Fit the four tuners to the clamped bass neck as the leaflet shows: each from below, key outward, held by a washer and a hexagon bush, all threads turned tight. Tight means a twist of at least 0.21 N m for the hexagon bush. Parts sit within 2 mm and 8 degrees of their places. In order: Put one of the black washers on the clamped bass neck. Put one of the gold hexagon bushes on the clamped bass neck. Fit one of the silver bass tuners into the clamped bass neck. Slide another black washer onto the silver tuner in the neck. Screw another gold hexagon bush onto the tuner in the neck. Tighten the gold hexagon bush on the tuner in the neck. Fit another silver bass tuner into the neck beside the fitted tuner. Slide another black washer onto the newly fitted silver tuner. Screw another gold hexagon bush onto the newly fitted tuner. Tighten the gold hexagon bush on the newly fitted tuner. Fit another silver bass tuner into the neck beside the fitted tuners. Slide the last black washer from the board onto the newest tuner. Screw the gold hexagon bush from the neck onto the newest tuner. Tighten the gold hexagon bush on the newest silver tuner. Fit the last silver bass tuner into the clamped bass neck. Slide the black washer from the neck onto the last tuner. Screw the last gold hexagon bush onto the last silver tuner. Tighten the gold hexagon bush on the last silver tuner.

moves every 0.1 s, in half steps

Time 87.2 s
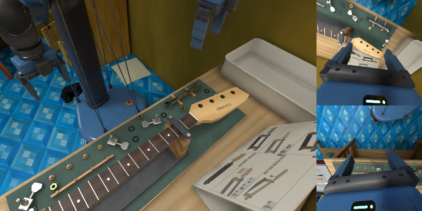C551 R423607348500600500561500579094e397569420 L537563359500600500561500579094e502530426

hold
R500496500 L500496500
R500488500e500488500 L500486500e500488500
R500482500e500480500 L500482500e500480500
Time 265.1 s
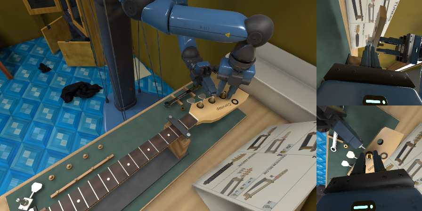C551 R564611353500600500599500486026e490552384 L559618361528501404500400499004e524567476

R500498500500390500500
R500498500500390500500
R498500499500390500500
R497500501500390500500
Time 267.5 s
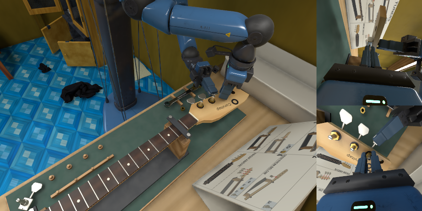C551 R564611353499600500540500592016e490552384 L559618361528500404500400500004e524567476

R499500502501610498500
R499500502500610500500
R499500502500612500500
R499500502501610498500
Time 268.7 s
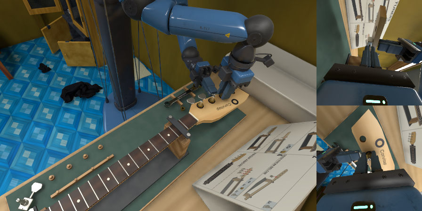C551 R564611353500600501531501405016e490552384 L559618361528500404500400500004e524567476

R499500502498604499510
R499500502500564500500
R499500502500522500500
R500500500
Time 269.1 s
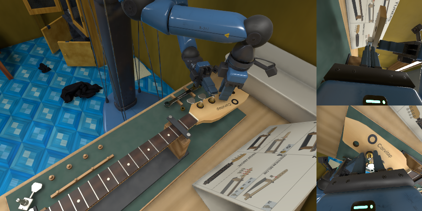C551 R564611353500600501482501402026e490552384 L559618361528501404500400499004e524567476

R501498498498492499500
R500498500498452499500
R500498500500408500500
R500500500500388500500
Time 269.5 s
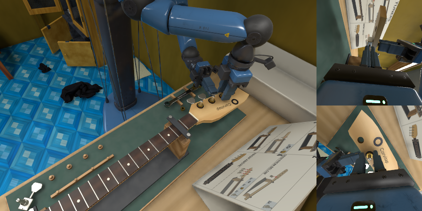C551 R564611353500600500518500402026e490552384 L559618361528501404500400499004e524567476

R500500500500386500500
R499500502500384500500
R500498500500384500500
R500498500500386500500
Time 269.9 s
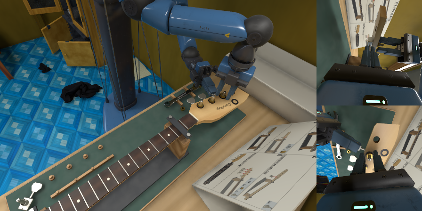C551 R564611353500600500592500460026e490552384 L559618361528501404500400499004e524567476

R500498500500386500500
R499500502500386500500
R499500502500384500500
R500500500500384500500
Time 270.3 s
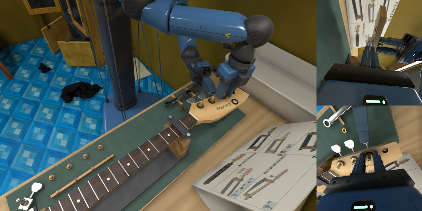C551 R564611353500600500594500535026e490552384 L559618361528501404500400499004e524567476

R500498500500386500500
R498498499500386500500
R498500499500386500500
R500500500500386500500
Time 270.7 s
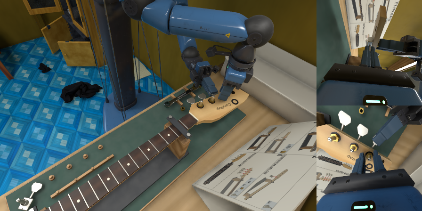C551 R564612353499600500524500597026e490552384 L559618361528501404500400499004e524567476

R499498502500384500500
R499498502500384500500
R500500500500386500500
R500500500500386500500
